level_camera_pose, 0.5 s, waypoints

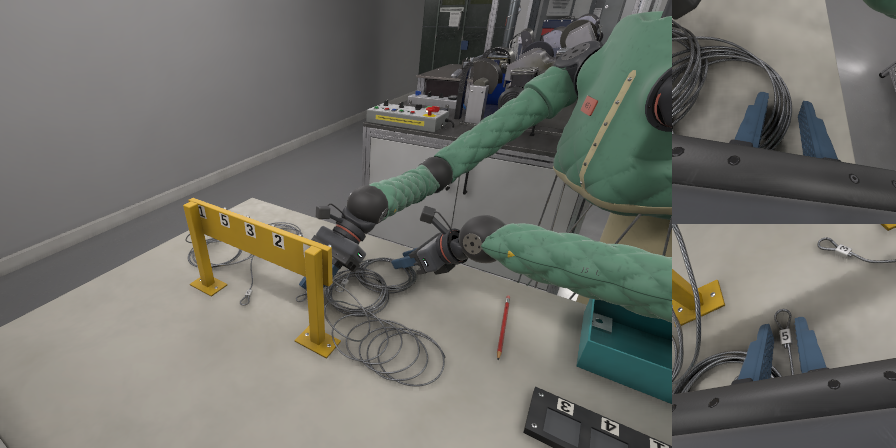R -58 495 608, -58 61 -54, -68 0 74, 24. L 145 494 698, -58 60 55, 69 0 73, 33. Camera 512, -1 50 87, 100 1 0
R485624402442561446432500574024 L536623425442560555569500573033

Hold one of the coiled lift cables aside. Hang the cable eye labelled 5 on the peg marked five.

R485624402442561446432500574000 L536624424442560555569500573000
